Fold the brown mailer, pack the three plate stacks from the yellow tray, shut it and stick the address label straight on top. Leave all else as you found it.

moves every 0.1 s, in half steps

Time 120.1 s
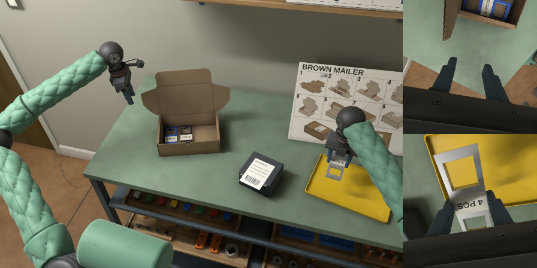C547 R598764459501600499590499457051e623727335 L410736526514599499504498400042e301718459

R396496550502488501500e476464577
R397494548502488501500e474464578
R398496547500488500500e471468584
R400496547500488500500e468468585
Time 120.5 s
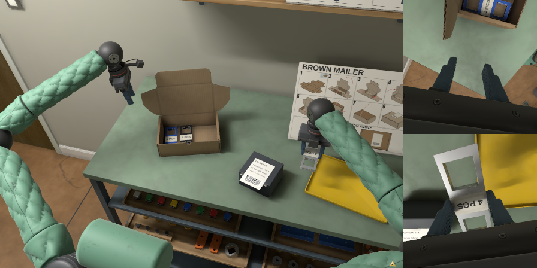C547 R577764470501600499594499465051e618720349 L410736527514599499504498400042e301718459

R399498549500488500500e465470587
R396496550502488501500e460472589
R396496550502488501500e457476590
R397496548502488501500e454478591
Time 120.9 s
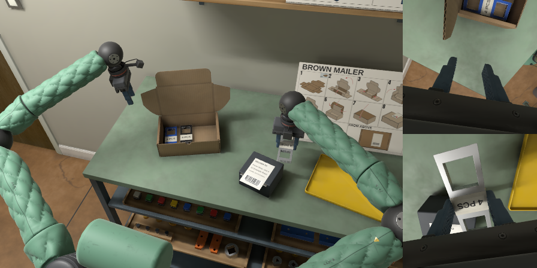C547 R559764480501600500596499473051e611714364 L410737527514599499504498400042e301718459

R400496547500488500500e452480590
R399496549500488500500e447482592
R396498550500488500500e443484592
R400498547502488501500e440486589
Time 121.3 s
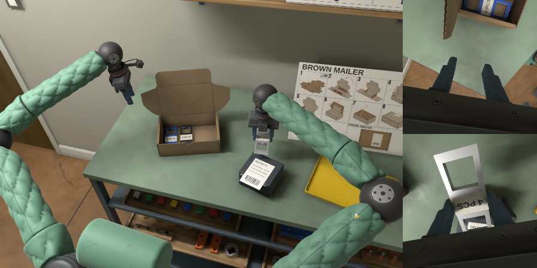C547 R535765492501600500598499482051e601709381 L410737527514599499504498400042e301718459

R402496547502490501500e439490586
R402496547502490501500e436494587
R400496547500488500500e431496589
R400498547500488500500e427498587
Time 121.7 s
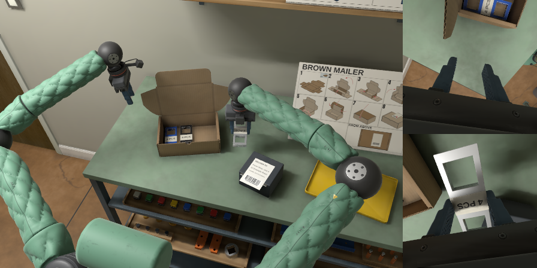C547 R514764503501600500600499490051e589706397 L409737527514599499504498400042e301718459

R402496548500488500500e424502585
R402496548502488501500e421504582
R399496549502488501500e417508580
R402500547502488501500e416510578
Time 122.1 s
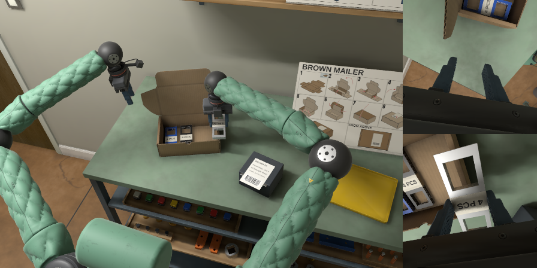C547 R493765514501600500600499499051e573704412 L409737527514599499504498400042e301718459

R409512543501490503500e421518573
R423528536502490501500e431526567
R454554522500494500500e458538551
R481576507e483546536
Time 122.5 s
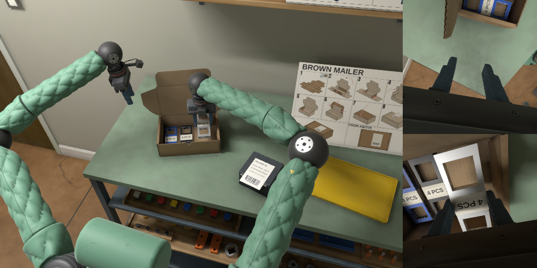C547 R480771521501600500600499504051e561707423 L409737527514599499504498400042e302717459

R500584500e498550528
R503578499e500548524
R502562501e492538525
R500548504
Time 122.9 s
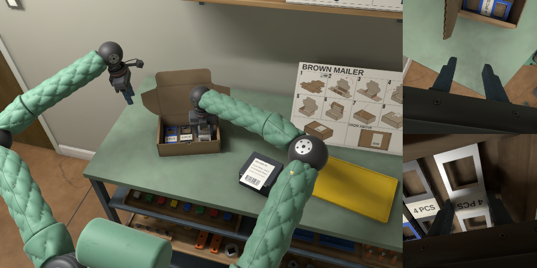C547 R479789521500600499600500504051e562714426 L410736527514599499504498400042e301717459

R499524502
hold
R504498497
hold
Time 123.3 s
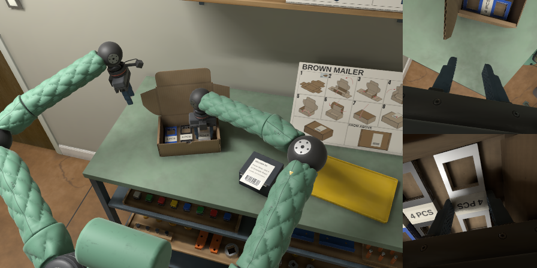C547 R479791522500600500600500504051e562716427 L409737527514599499504498400042e301717459

R503498499502500501510
R501498498500500500508
hold
hold
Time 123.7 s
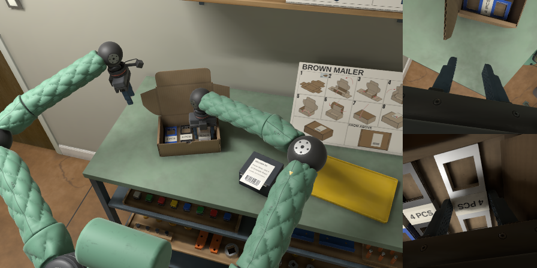C547 R479791522500600499600500504059e562716428 L410737527514599499504498400042e301717459

R502492496
R502470492502498501500
R504444487502496501500
R507414481502492501500e497472488
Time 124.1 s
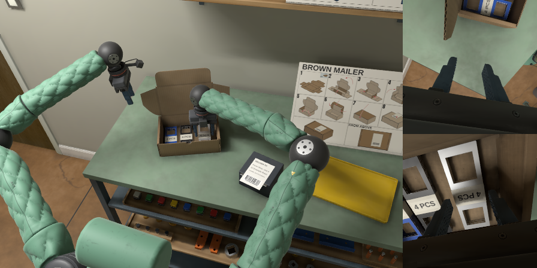C547 R480784521500600500600500506059e563714426 L410737527514599499504498400042e301717459

R511400481502486501500e497466483
R518400482502478501500
R525414485500470500496
R530436492500464500500
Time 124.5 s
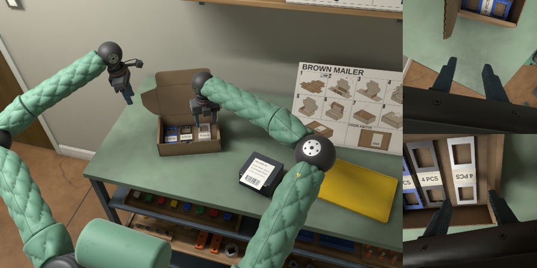C547 R483767518500600501598500520059e565707420 L409736526514599499504498400042e301718459

R529454496501462503494e509508500
R529472496501462503500e513514500
R529474496503462504500e516518499
R529480496501462503500e512522503
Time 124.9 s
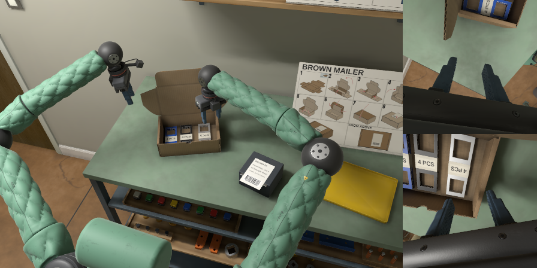C547 R489760518497600502587502549053e570708418 L410737527514599499504498400042e301717459

R529480499501462503495e512522503
R529482499501462503500e511522505
R529482499504462502500
R529484499504462502500
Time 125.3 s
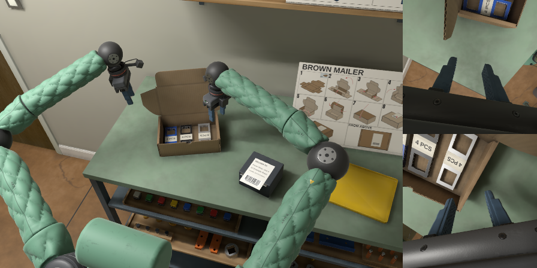C547 R495757518495600502571502571048e574711416 L410737527514599499504498400042e301717459

R529482499501462503495 L500496500
R529482499501462503500 L497498512
R529480500501462503500e504518506 L491504529
R530482503503462504500e504518506 L490514544500498500500
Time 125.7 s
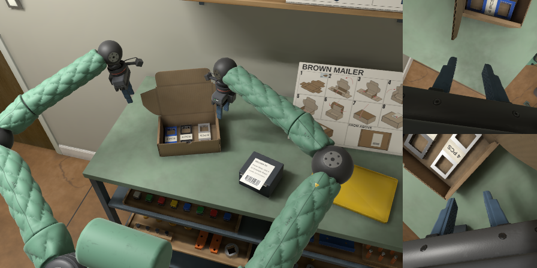C547 R501753518493600501549503587043e577714415 L408737531514599498504498400042e302718460

R532482507503462504497e500516509 L488522552
R533480514503462504500 L496530540
R534478523503462504500 L503532521
R536478537503462504500 L504520506
